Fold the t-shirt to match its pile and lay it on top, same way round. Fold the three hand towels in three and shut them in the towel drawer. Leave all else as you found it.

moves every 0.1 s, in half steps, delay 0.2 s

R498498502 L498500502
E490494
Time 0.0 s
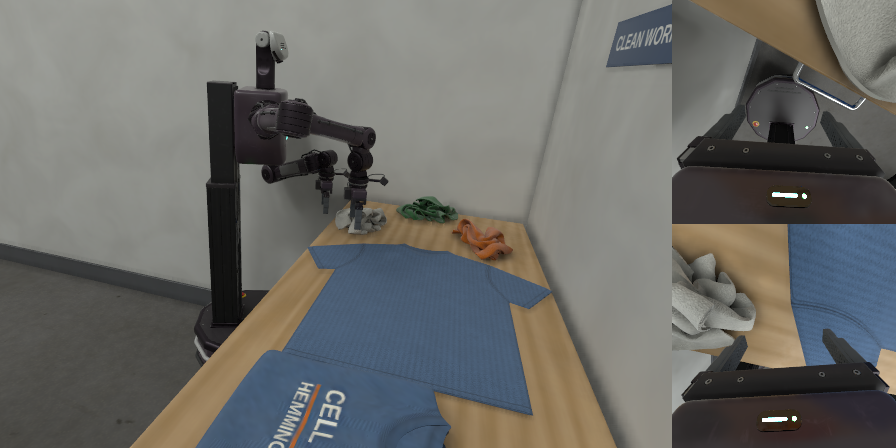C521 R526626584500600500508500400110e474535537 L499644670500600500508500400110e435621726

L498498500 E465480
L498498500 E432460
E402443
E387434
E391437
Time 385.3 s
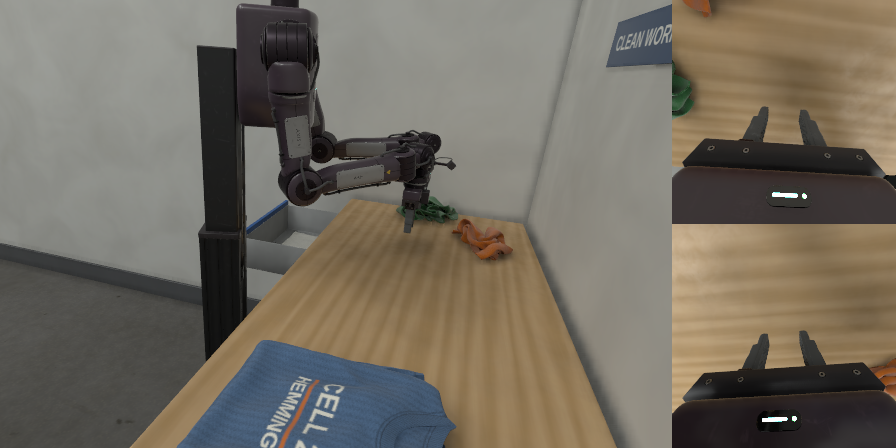C521 R561609532500600499530501595043e482568492 L580609590499600500469500405044e493564597

R498528500e504530502 L498526498e504530498
R498542500e504540500 L498540498e504540498
R500550500e504542498 L498550500e504540494
R498548498e504540498 L498548500e502540494
R498540498e504540500 L498540500e504538496
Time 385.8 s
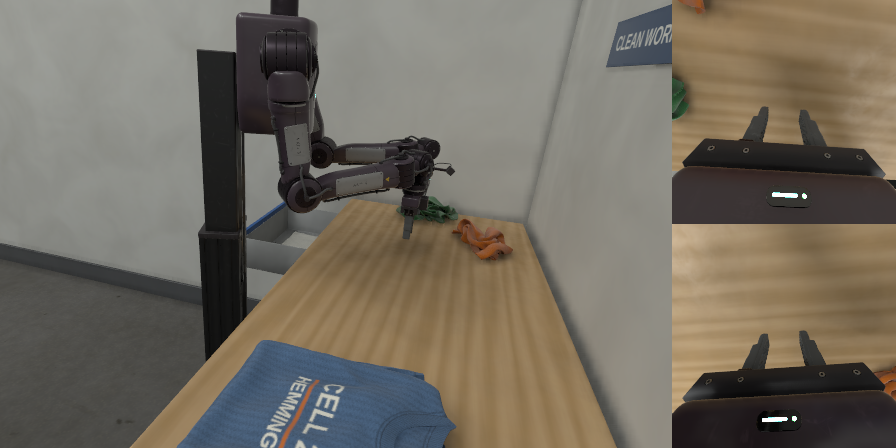C521 R561615532500600499530501595043e482573492 L580615590499600500470500405044e493569597

R498536500e504540502 L498536500e504538498
R498536500e504540502 L498538500e504538498
R498538500e504540502 L498538500e504538498
R498538500e504540502 L498536498e504538498
R498530498e504540504 L498528498e506538502
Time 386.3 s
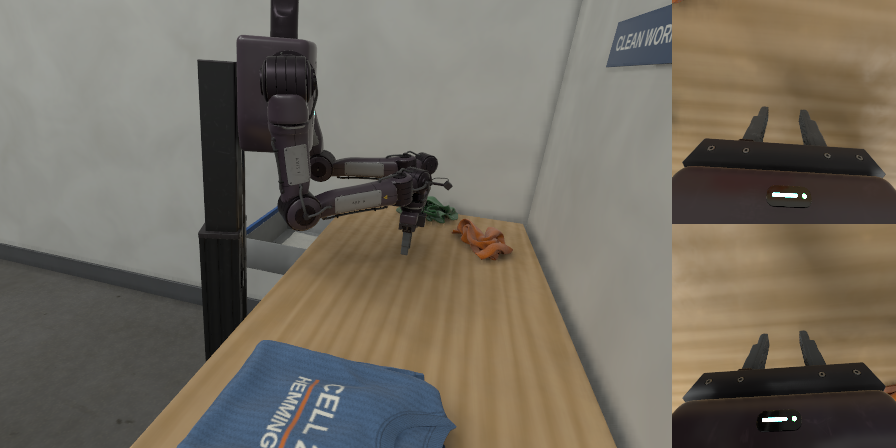C521 R561627531500600499530501595043e482584491 L580627590499600500470500405044e493581596

R498514498e504528506 L498516500e506528502
hold
hold
hold
hold
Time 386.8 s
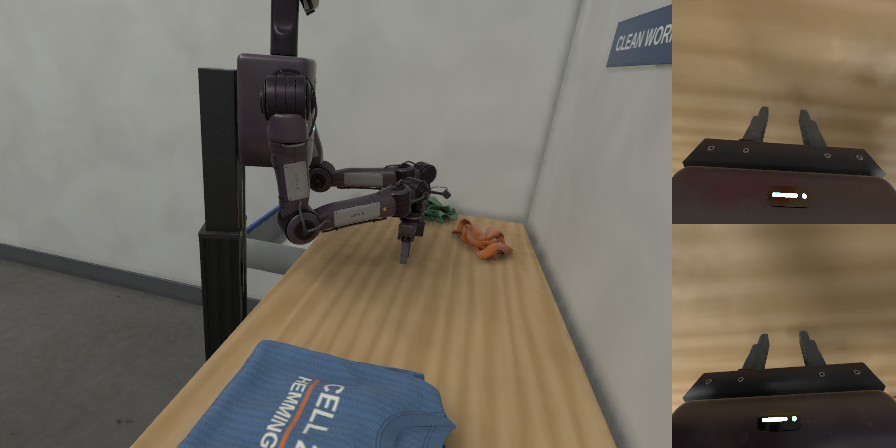C521 R561634531500600499530501595043e482593492 L580634590499600500469500405044e493589597

hold
L500498500
R498500500 L510498509504500494500
L527500520511498487500
L546500529517496477500
L562496532520496469500e501498518
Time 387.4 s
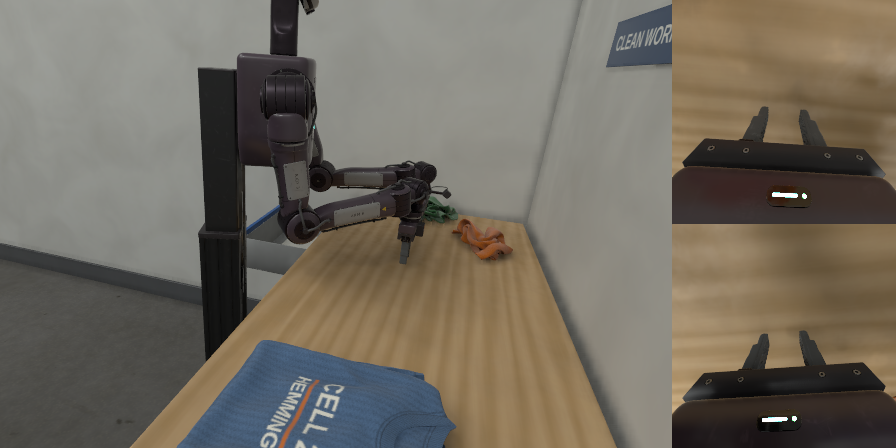C521 R561634531500600499530501595043e482593492 L581634591501600502469502405044e493589597

L577492527518498461500e499498524
L587486515511500453500e500498526
L590482495501504448500e502496528
L584480473489508449500e500494530
L569480450477512453500e500494532
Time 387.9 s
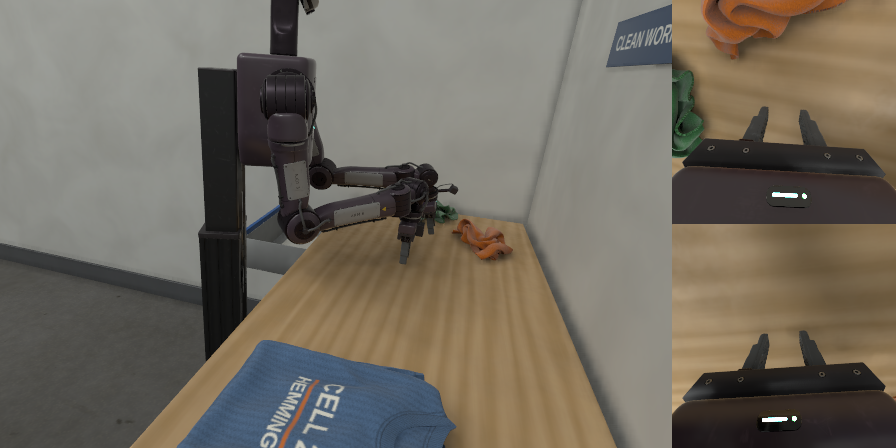C521 R561634532500600499530501595043e482593492 L600633598531593517476525406044e494588603

L548482433468516460500e500494530
L525486425462518470500e500494528
L505490424459518482500e500492526
L488494429460518492500e503492522
L480494441464516498500e503494518
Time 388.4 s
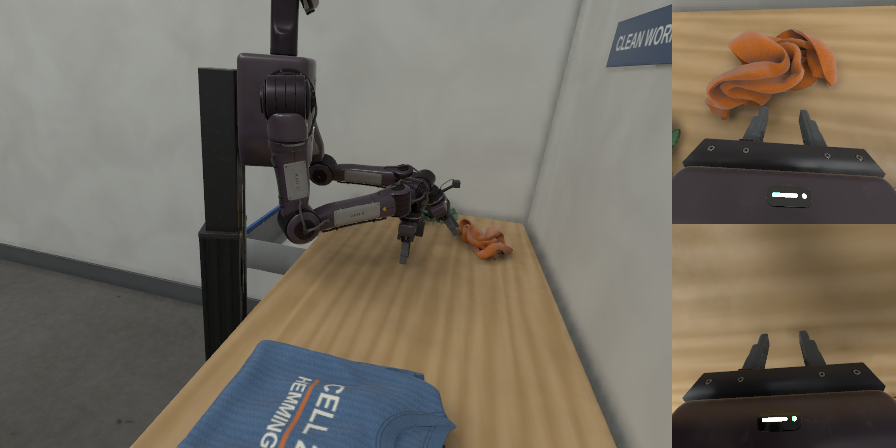C521 R561634532500600499530501595043e482593492 L617628584566575493474513404044e494586612

L479496457474512500500e503496514
L485498475484508501500e504496506
L493498490e504496500
Le504498500
hold
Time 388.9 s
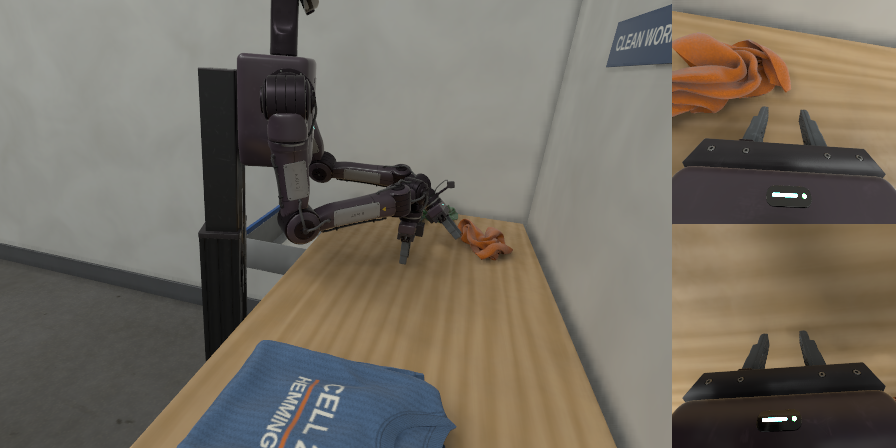C521 R561634532500600499530501595043e482593492 L613627571565567465463488408044e493585616

hold
hold
hold
L498498498506506496492
L498498496514512493500
L498498496521518489500
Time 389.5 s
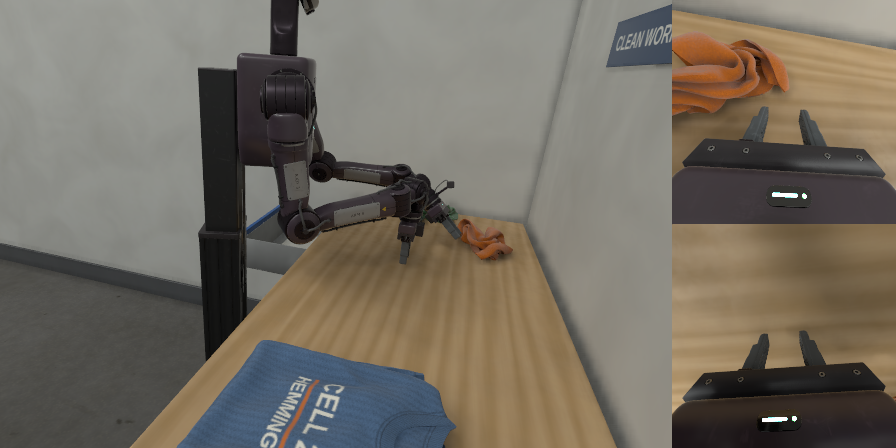C521 R561634532500600499530501595043e482593492 L613627571565567464463487408044e493585617

L498500496525522487500
L500500496527522486495
L502500494529522486500
L502500494529522486500
L502502494527522486500
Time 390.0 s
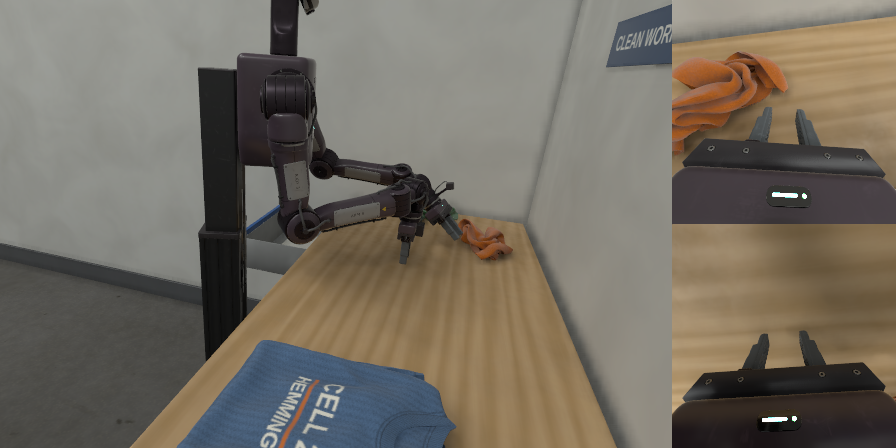C521 R561634532500600499530501595043e482593492 L614628570566567466447509416034e495583621

L504502494527522486500
L504502494527522488500
L504502494527522488500
L506500494527522486500
L506502492527522486500
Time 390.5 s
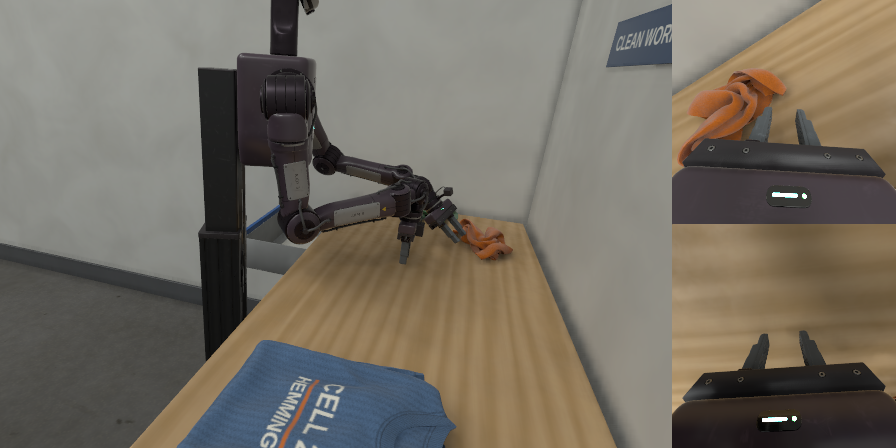C521 R561634532500600499530501595043e482593492 L615629569568567470434538435034e498580624

L506502492527522486500
L506504494527522488500
L506502494527522488500
L508502492527522486500
L508504492527522486500
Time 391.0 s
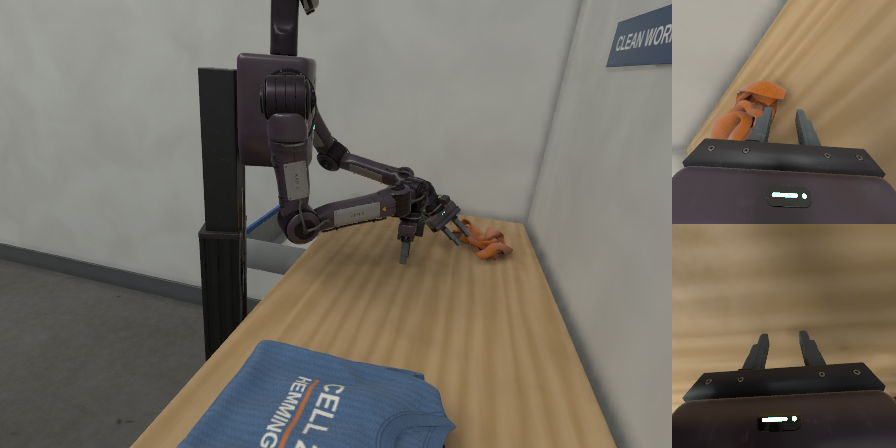C521 R561634532500600499530501595043e482593492 L617630567570565472429560463034e502576626

L508504492527522486500
L506504492527522488500
L508506492527522488500
L511508491529520488500
L513510491529520488500
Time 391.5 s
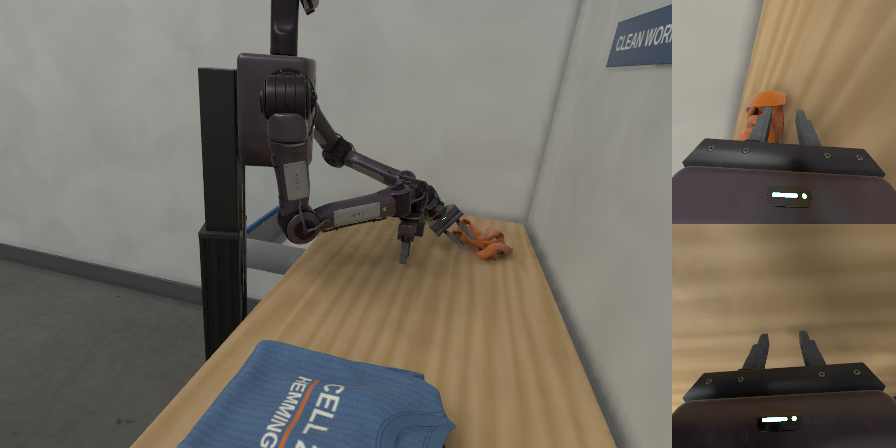C521 R561634532500600499530501595043e482593492 L620632566573563474434575495034e507573627

L515512489529520490500
L515514491529520490500
L513512491525518489500
L510508495521514491500
L506506496514510495500
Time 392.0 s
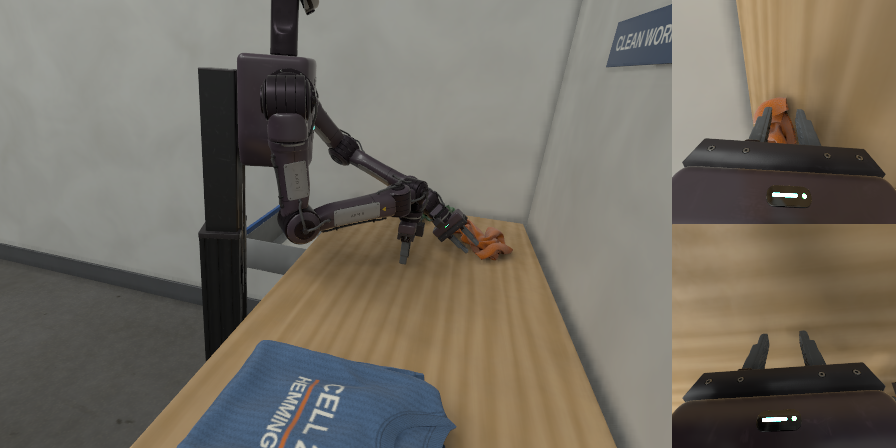C521 R561634532500600499530501595043e482593492 L624635563575562476444578529034e513570624

L504502496
L498500498502500500500
hold
hold
hold
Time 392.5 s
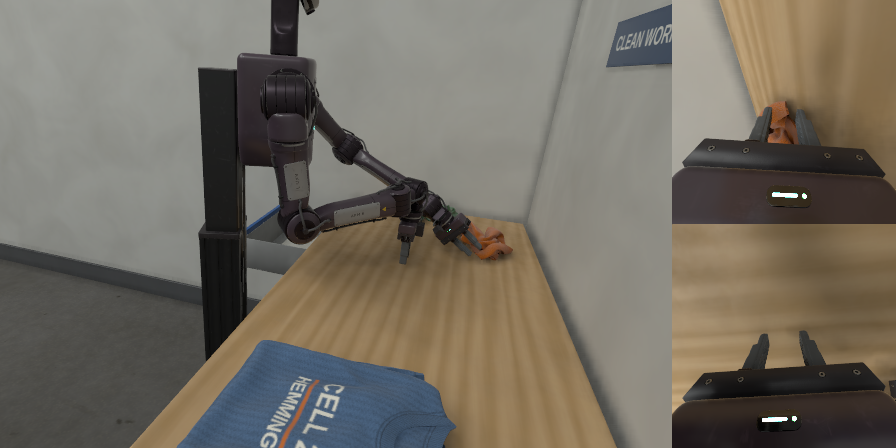C521 R561634532500600499530501595043e482593492 L627637562575562477451576542034e515569622

L498498500
L502498498
L506500498
L506500496
L508498494
L508496494
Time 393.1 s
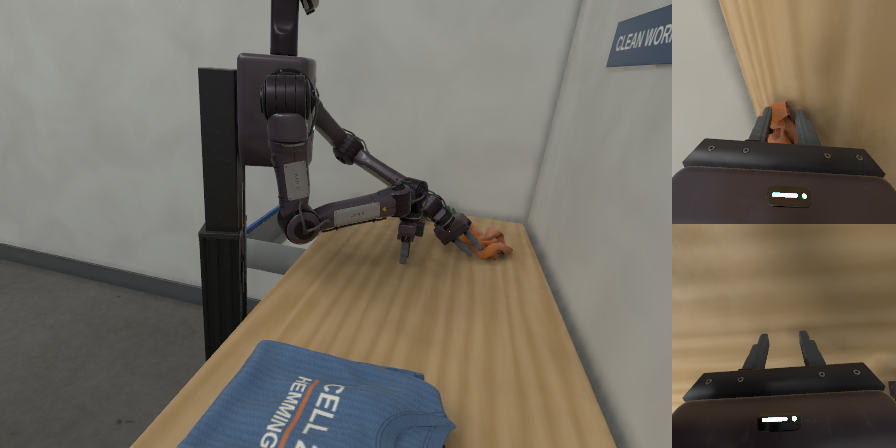C521 R561634532500600499530501595043e482593492 L628637562575562477450576542034e516569621

L508498496
L508498496
L508498494
L508498494
L508500496
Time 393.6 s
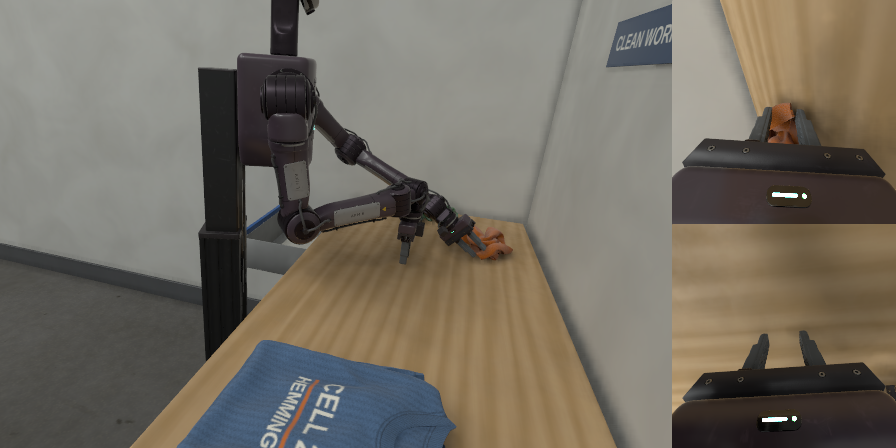C521 R561634532500600499530501595043e482593492 L631637561575562477450576542034e518568618

L508500498
L506498496
hold
hold
L498498500
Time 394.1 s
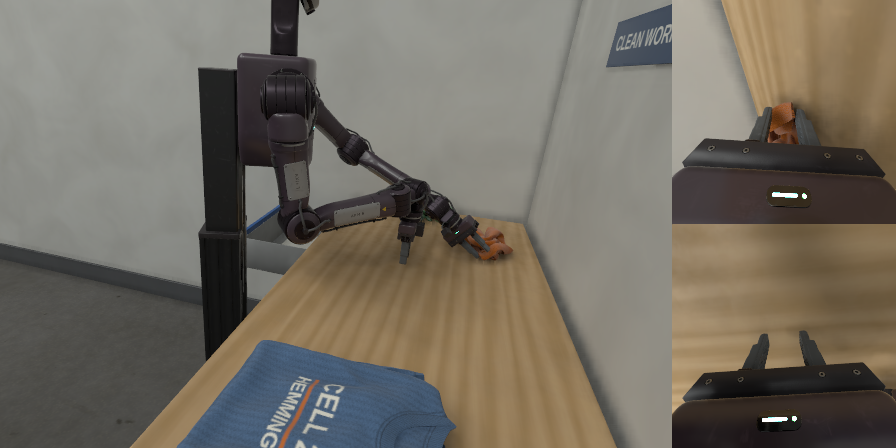C521 R561634532500600499530501595043e482593492 L633638560575562477450576542034e520568615

hold
L498498500500502498497
hold
L498498500500500500500
L498498500500500500497
hold
L498498500500500500497
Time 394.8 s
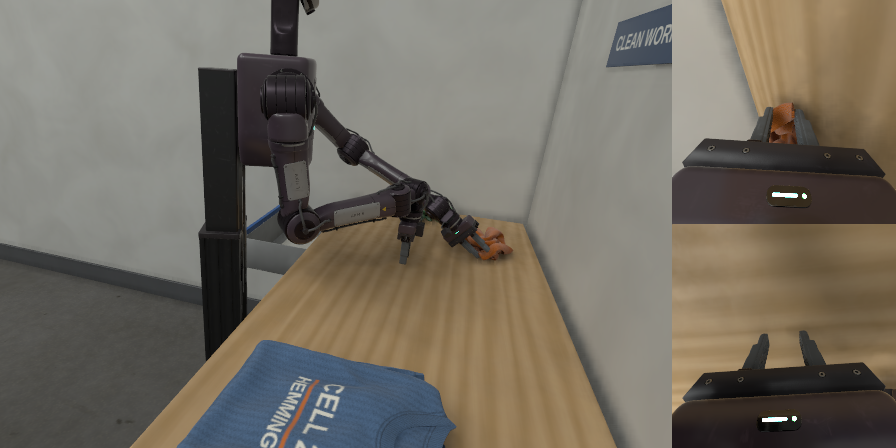C521 R561634532500600499530501595043e482593492 L633638561575561477451576542028e520568615

hold
L498496498500500500497
hold
L496498500500500500497
L496498500
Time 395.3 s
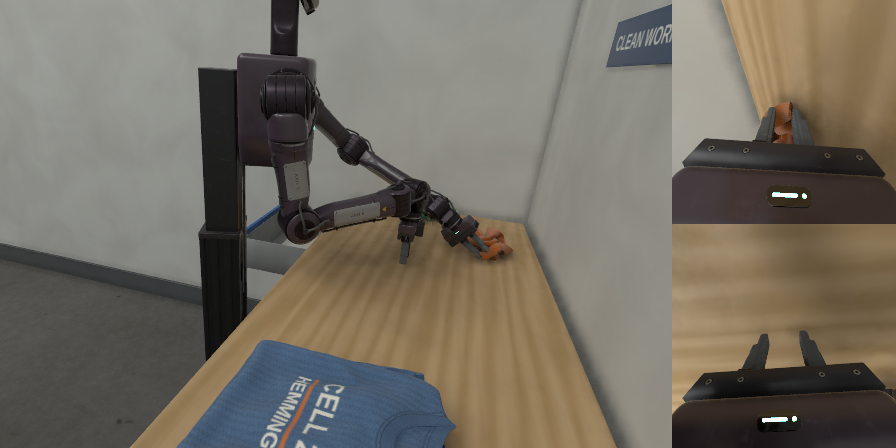C521 R561634532500600499530501595043e482593492 L633638561575561477451576542023e520568615

L498498500500500500497
hold
L498498500500500500497
hold
L498498500500500500497
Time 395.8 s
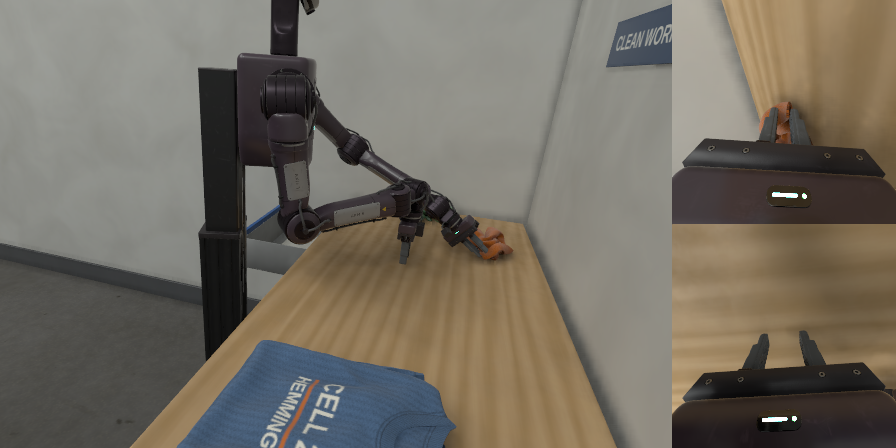C521 R561634532500600499530501595043e482593492 L633638561575561476451576542013e520568615

hold
L498496498500500500497
hold
L496498498502500500497
L496498500
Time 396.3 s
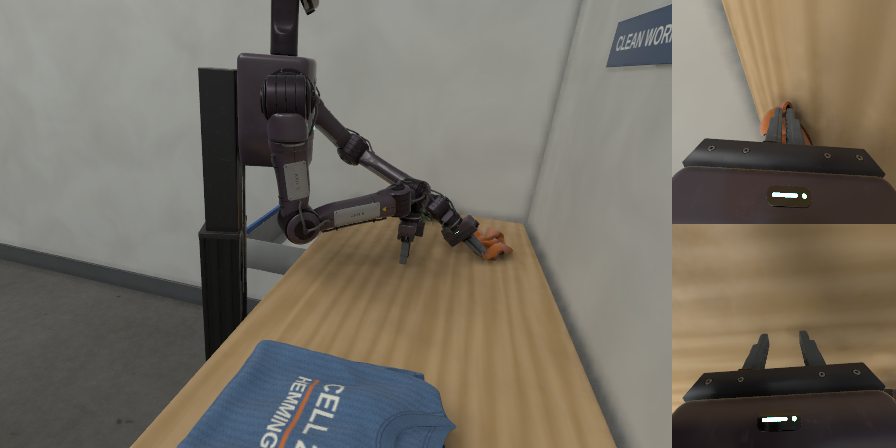C521 R561634532500600499530501595043e482593492 L633638561575562476451576542005e520568615

hold
hold
hold
L498498500500500498508
hold
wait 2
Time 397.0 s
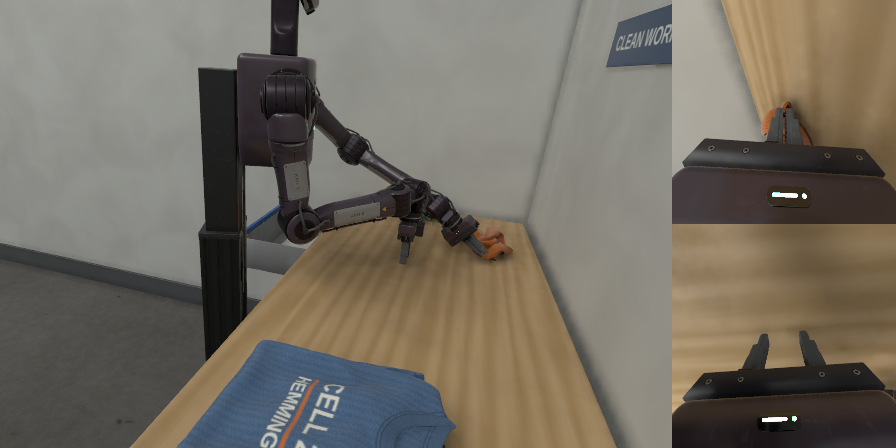C521 R561634532500600499530501595043e482593492 L633638561575562477451576543003e520568615

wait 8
L496496498500500500492
hold
L498498500
hold
hold
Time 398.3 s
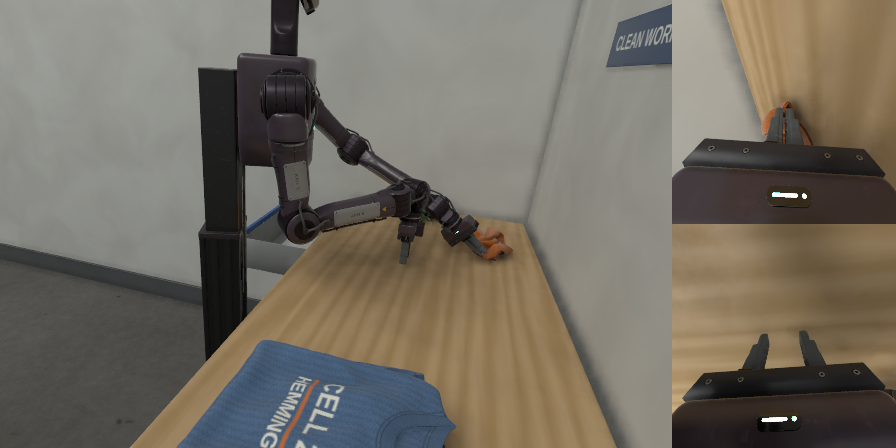C521 R561634532500600499530501595043e482593492 L633638560575561477451576543003e520568615

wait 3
R498496498 L498494500
R498486498e504486500 L498486500e504486494
R498472500e504472500 L498472500e504470492
R498460500e506460502 L496458498e502460494
R498452498e506458504 L496450498e502458498
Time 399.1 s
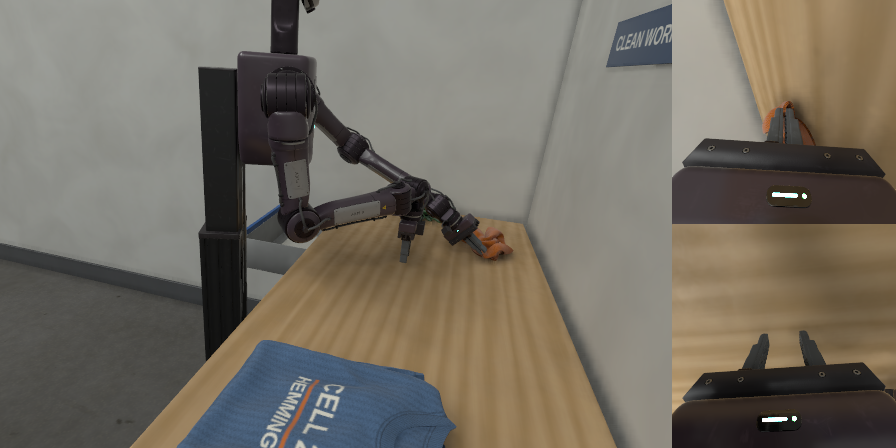C521 R561632531500600499530501595043e482592492 L633636561575561477451576543003e520566615

R498448500e506458504 L496448500e502458498
R498452500e506458504 L498452500e504458496
R498456500e506458502 L498456498e504458494
R498460498e504460502 L498458498e504458494
R498460498e504460502 L498458498e502460494
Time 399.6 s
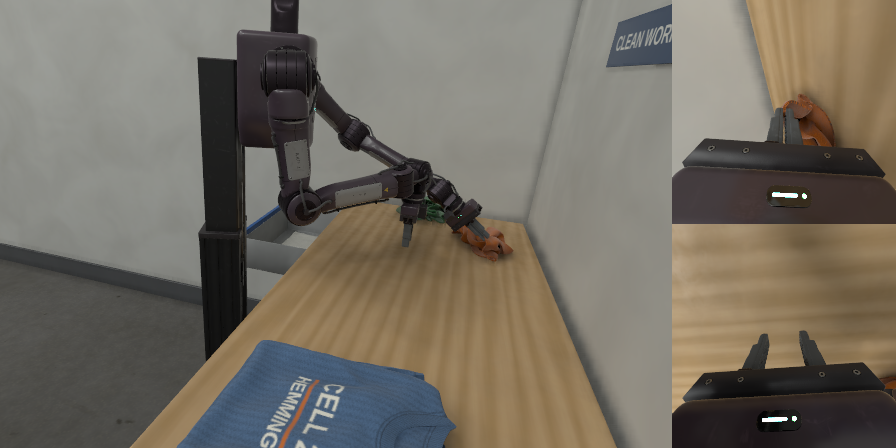C521 R561619532500600499530501595043e482580493 L633623561575561477451576543003e520555616

R498460500e504460500 L498458500e502460494
R498462500e506460500 L496460498e502460492
R498462498e506460500 L496460500e502460492
R498458498e504458502 L496458500e502458494
R498458500e504458502 L498456500e504458494
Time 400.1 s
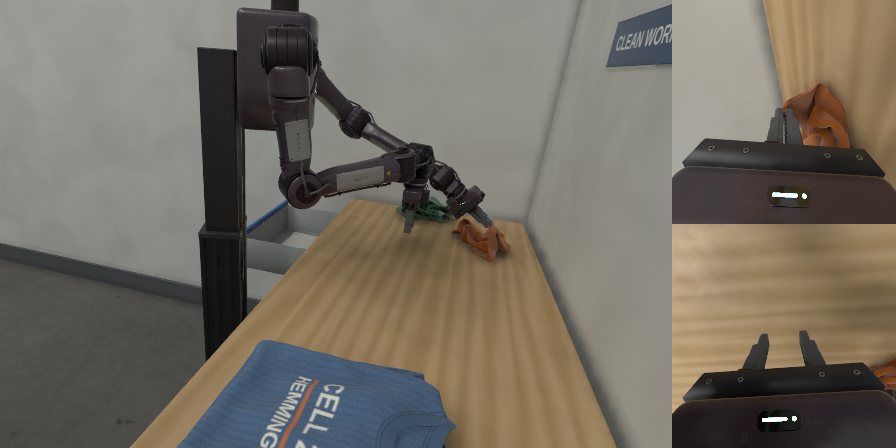C521 R561608532500600499530501595043e482569493 L633612560575561477451576543003e520544616

R496462500e504460500 L498462498e505460490
R498474498e504460496 L498474498e505462484
R498488498 L498486498
hold
hold
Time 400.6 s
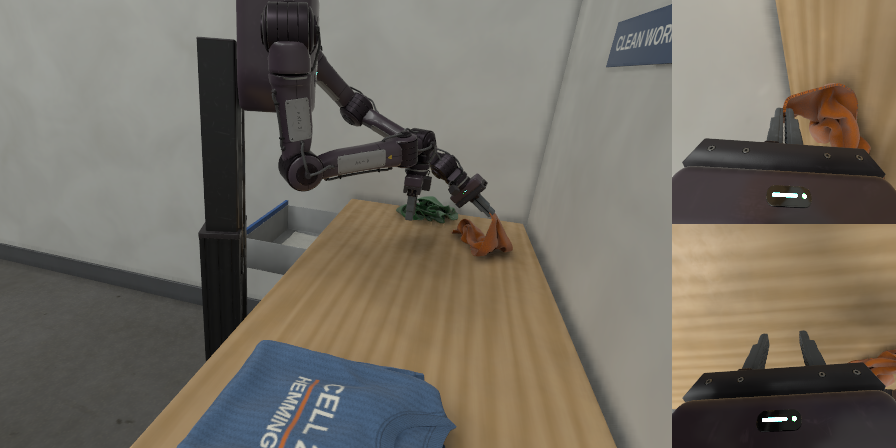C521 R561599532500600499530501595043e482558492 L633603560575561477451576543003e520533615

hold
hold
hold
L496496500
Re505496510
hold
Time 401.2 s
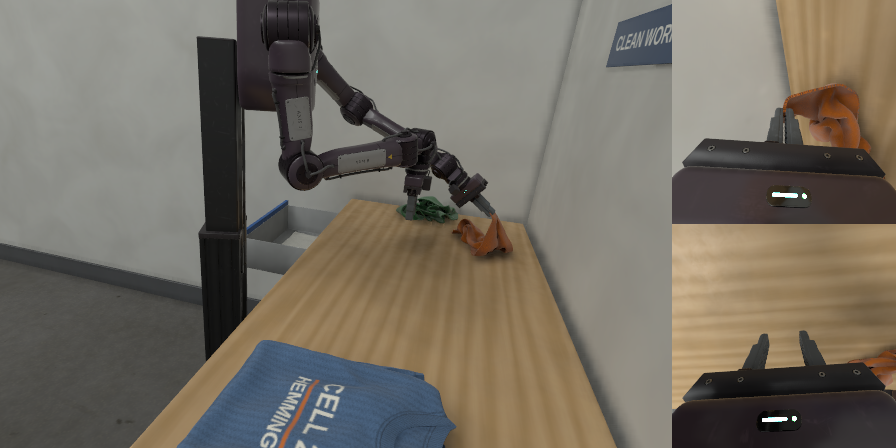C521 R561599532500600499530501595043e482558492 L633603560575561477451576543003e520532615

R498496496502502496500 L496488502498498500500
R501490488507508490500 L492472506498496500500
R503486478511512485500 L486452507496494498500
R504484472513516481500 L481438509494492498500
R504480470515518479500 L479432511494490498500
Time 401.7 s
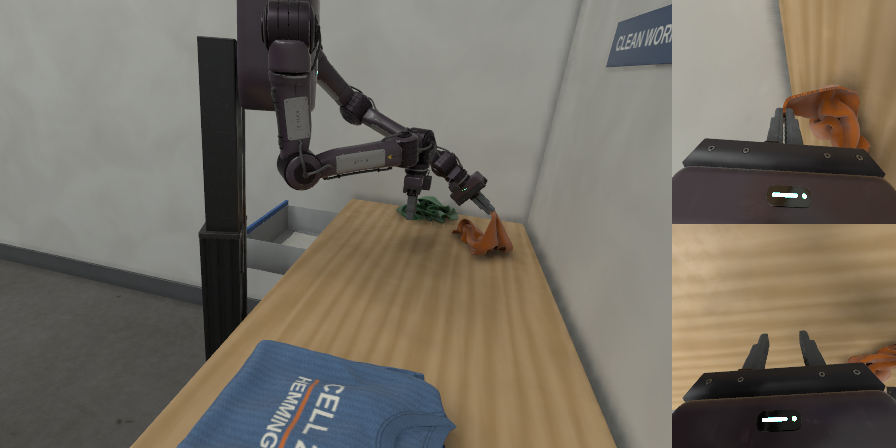C521 R562598531503600502533497594043e480558492 L633600561576561478450576541003e519532617

R506480470517518477500 L479432509494490498500
R508480472517518477500 L479432509496490498500
R508480474515518477500 L479432511496490498500
R505482476515518477500 L479432511494490498500
R505482478515518477500 L479432509494490498500
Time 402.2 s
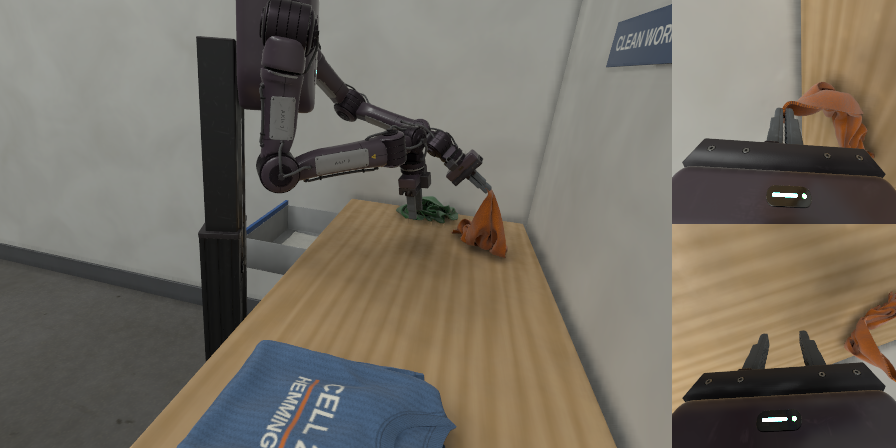C521 R564593523525596514545476586043e468558485 L627582564579559482448579533003e514531628

R505480482515520477500e474492440 L477432509494490498500
R505480488517518477500e480488427 L475432509494490498500
R502482494519514479500e475490456 L476432507494490498500
R500482498521506485500e465494514 L476432507496490498500
R500482502523502491500e464498558 L473432508496490496500
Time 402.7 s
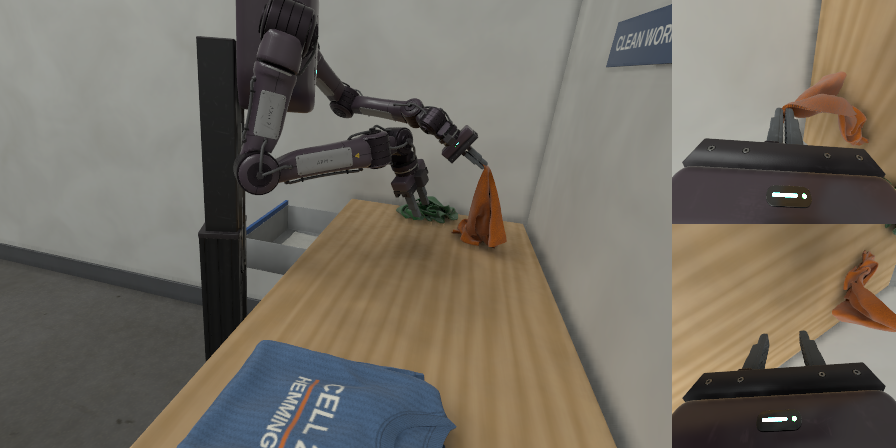C521 R566588518548585522551453572043e459556470 L622564567581556486448582524003e510529635

R498482504524500493500e474498571 L473434510496490496500
R498484504524498493500e484500563 L473436510496492498500
R498486502522498493500e495500550 L474434506494492498500
R498486500524498493500 L472432504496490496500
R498484500524498493500 L470432502496490496500
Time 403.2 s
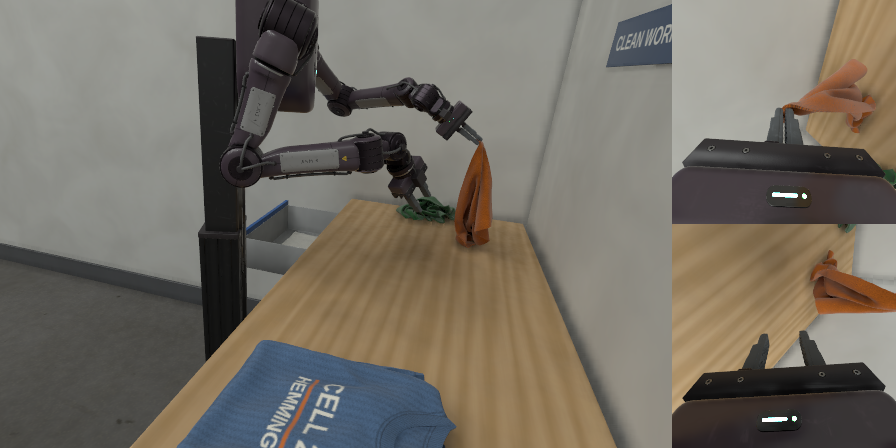C521 R566583518556573538548434558043e450555481 L615546570584554491448584516003e508528638

R498482502524498493500 L470434500496490498500
R498482502524498493500 L468432502496490498500
R498484502524498493500 L468432504496490498500
R496484502525498491500 L468434502496492498500
R496484502525498491500 L468434502496490496500
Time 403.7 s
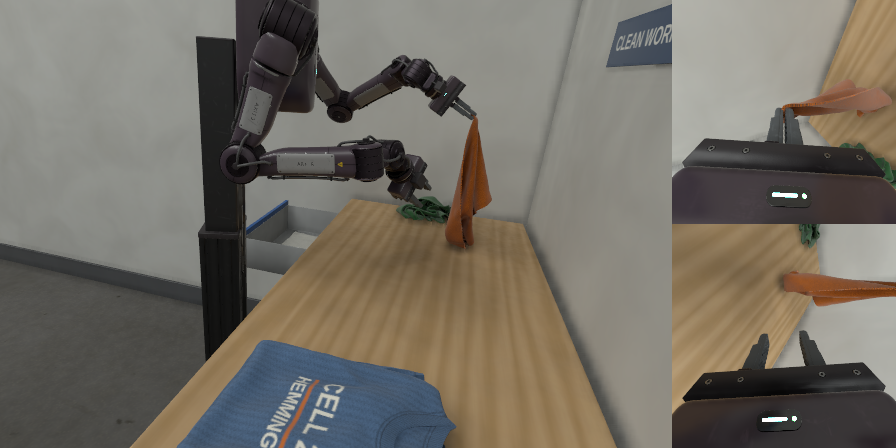C521 R566579519560559554542419541043e450555486 L607527571586551497450586508003e508534632

R496484502524500493500 L466434502496490496500
R498484502522500493500e506502506 L466436502496490498500
R496486502522498493500e506502506 L466440500496490498500
R496488502518498495500 L470448500496492498500
R498492502514498497500 L478460501e509494448
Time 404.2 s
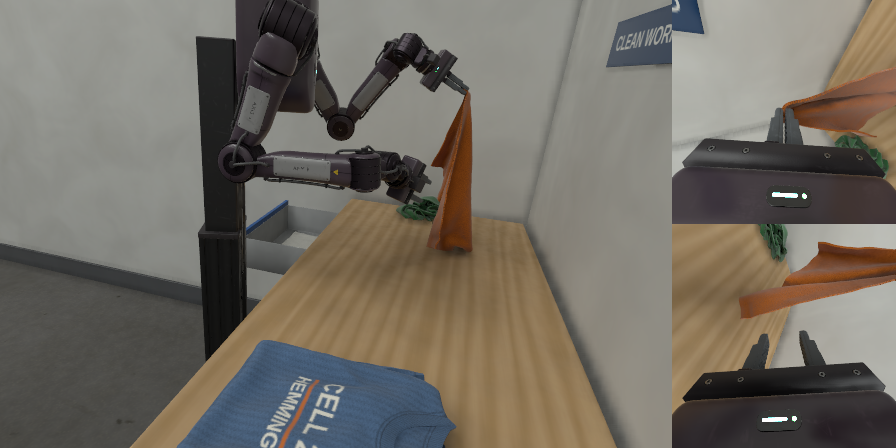C521 R566575520563541566536409522043e449554486 L599510572588548502452588501003e508546604

R498494502508500496500 L486474501498496498500e508494468
L492486502e506496492
Le502498502
hold
hold
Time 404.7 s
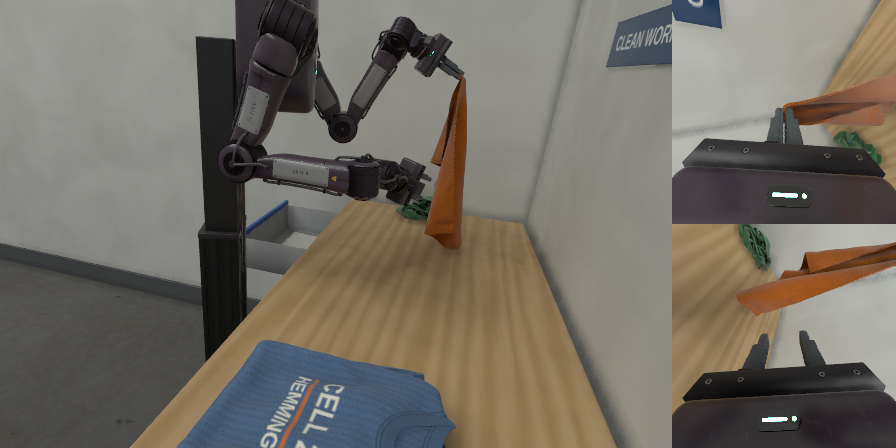C521 R566573520563531571533406511043e449554487 L594501572588547506453588496003e509545591

hold
hold
B499499497
B495493487
B489484471
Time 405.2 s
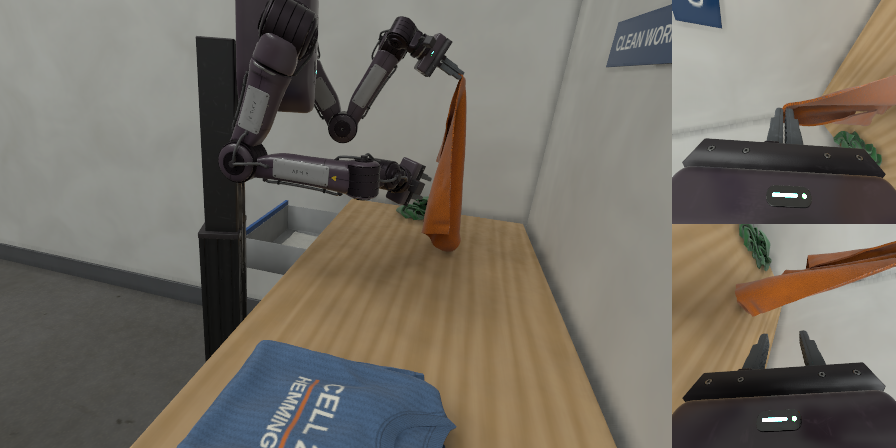C521 R566573520563531571533406512043e449554487 L594501572588547505453588496003e509545591

R494498494502500500500 B482475455
B477469443
B475466436
B475466436
B476468440
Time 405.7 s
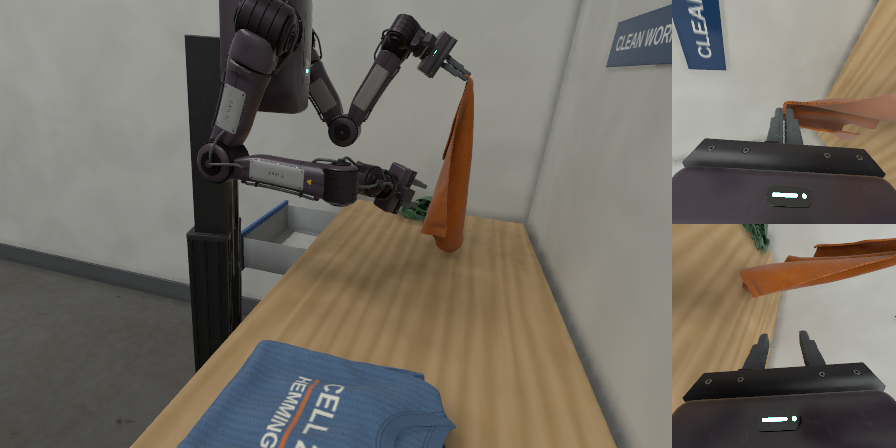C521 R556573496572531562535406507043e436554478 L591501544588547494453588502003e509545572

B480473449
R502498510 B485480462
B492489479
L504502507500502500500
hold
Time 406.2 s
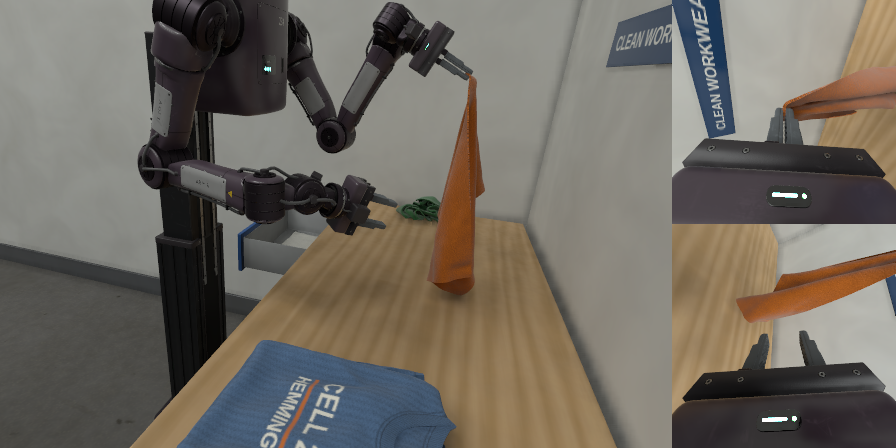C521 R532573458583531546535406499043e412554466 L576500498585547476455588512003e503545544

hold
hold
hold
hold
L494496500
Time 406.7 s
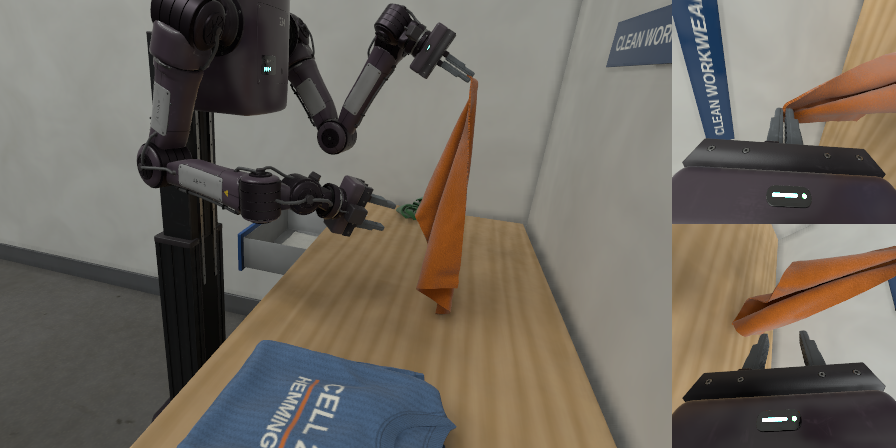C521 R533573458584531545535406499043e411554466 L577501497584547474455588513003e503545543

hold
hold
hold
hold
hold
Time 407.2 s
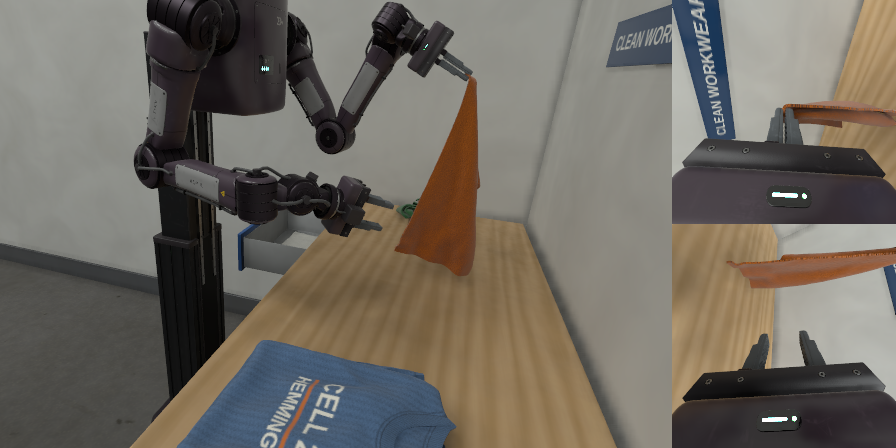C521 R532573457584531545535406499043e411554466 L576501496585547474455588513003e503545542

hold
L496498501
hold
hold
hold
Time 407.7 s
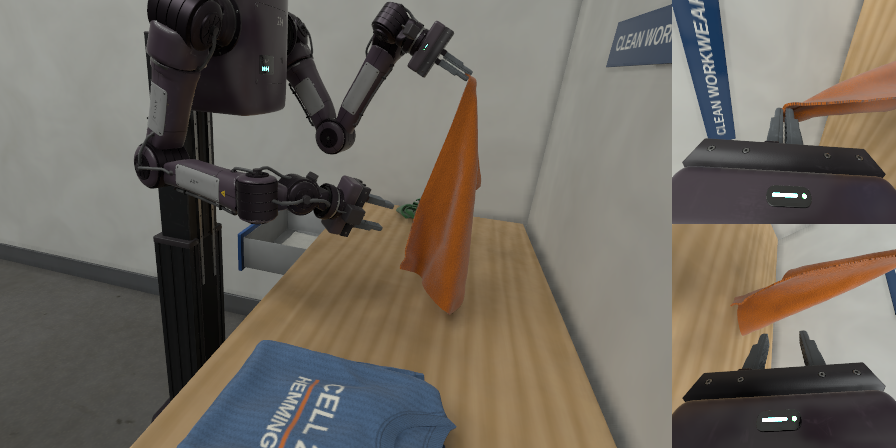C521 R531573457584531545535406499043e411554466 L576501496585547474455588513003e503545542

hold
hold
hold
hold
hold
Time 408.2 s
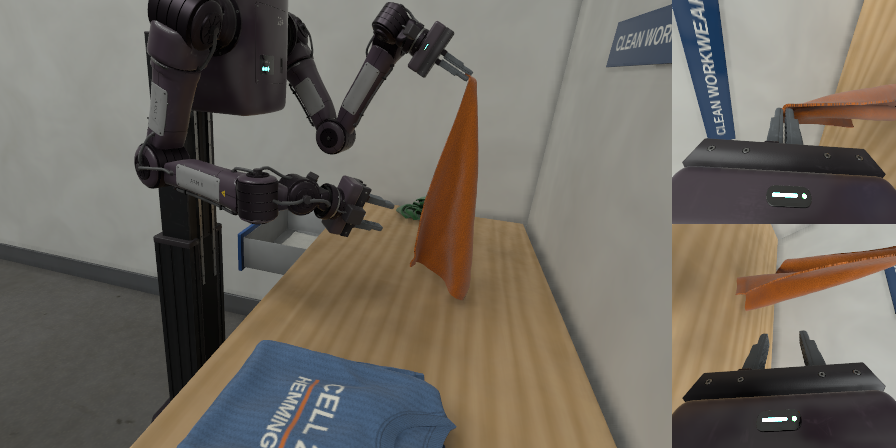C521 R532573457584531545535406499043e411554466 L576501496585547474455588513003e503545542

hold
hold
hold
hold
hold
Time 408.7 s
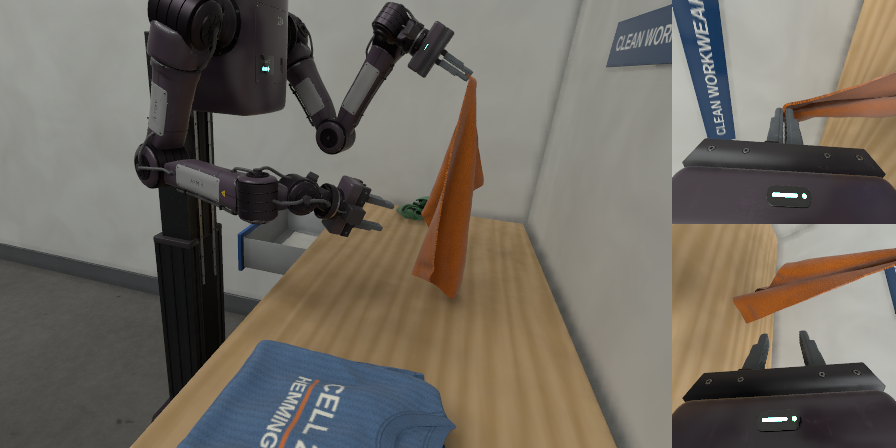C521 R532573457584531545535406499043e411554466 L576501496585547474455588513003e503545542

hold
hold
hold
hold
hold
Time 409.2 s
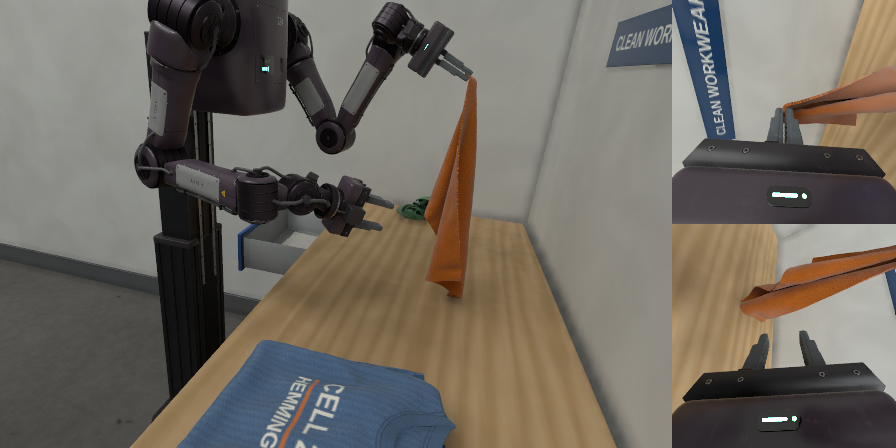C521 R532573457584531545535406499043e411554466 L576501496585547474455588513003e503545542

hold
hold
hold
hold
hold
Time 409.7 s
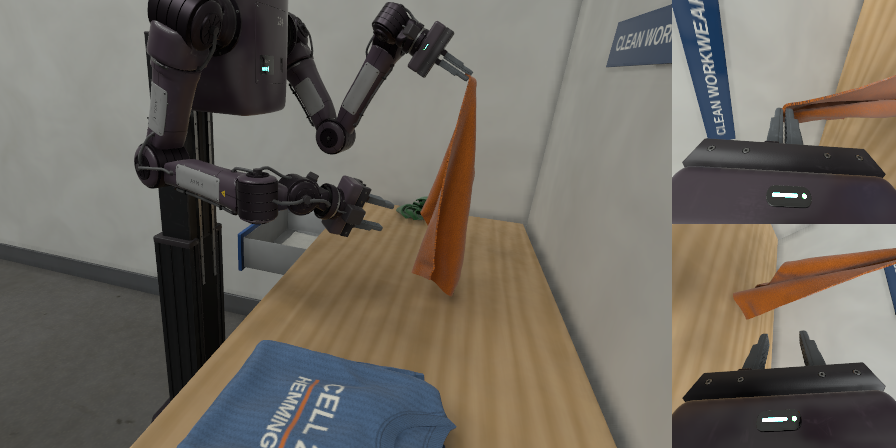C521 R532573457584531545535406499043e411554466 L576501496585547474455588513003e503545542

hold
hold
hold
hold
hold
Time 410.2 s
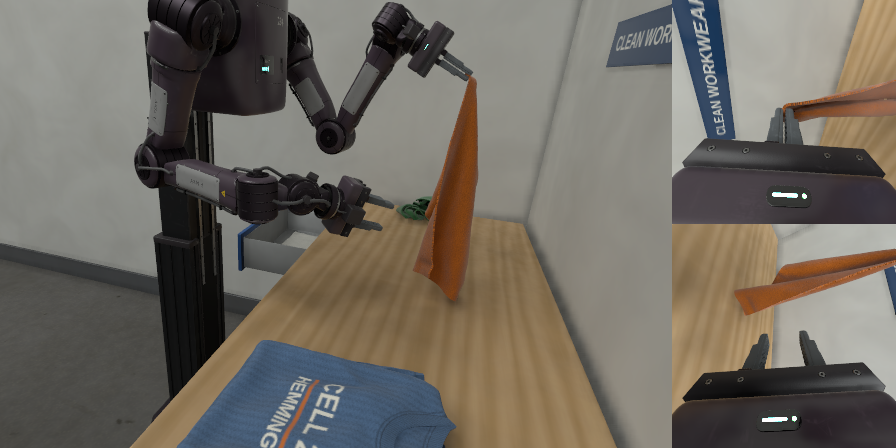C521 R532573457584531545535406499043e411554466 L576501496585547474455588513003e503545542

hold
hold
hold
hold
hold
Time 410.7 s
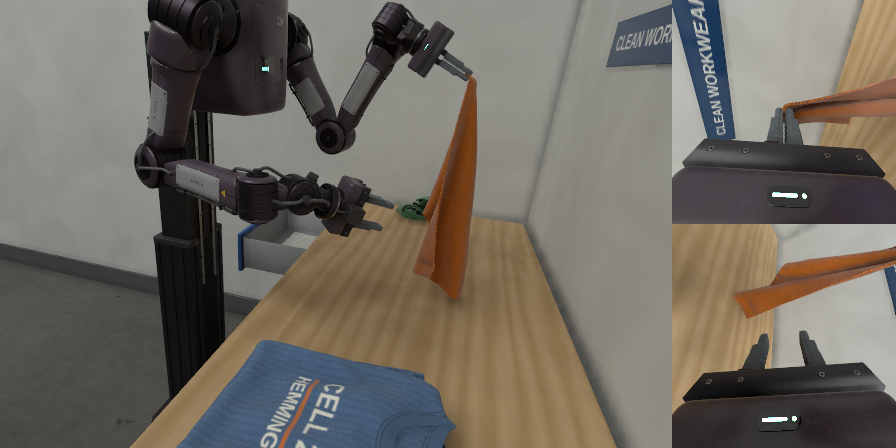C521 R532573457584531545535406499043e411554466 L576501496585547474455588513003e503545542

hold
hold
hold
hold
hold
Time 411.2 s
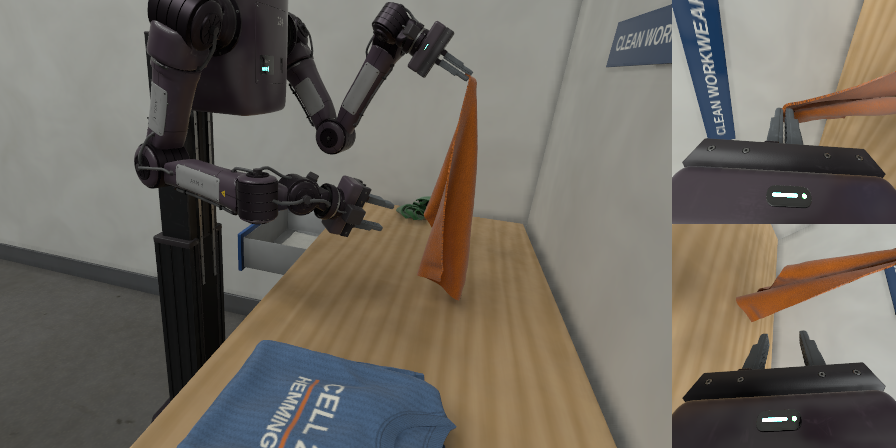C521 R532573457584531545535406499043e411554466 L576501496585547474455588513003e503545542

hold
hold
hold
hold
hold
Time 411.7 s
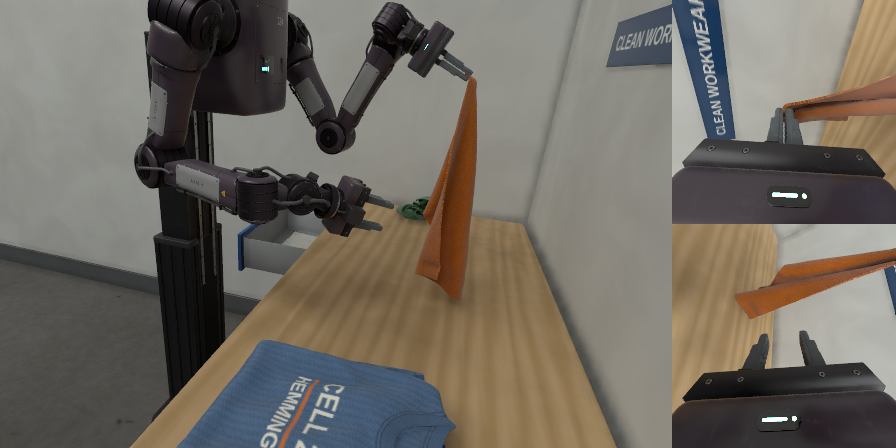C521 R532573457584531545535406499043e411554466 L576501496585547474455588513003e503545542

hold
hold
hold
hold
hold
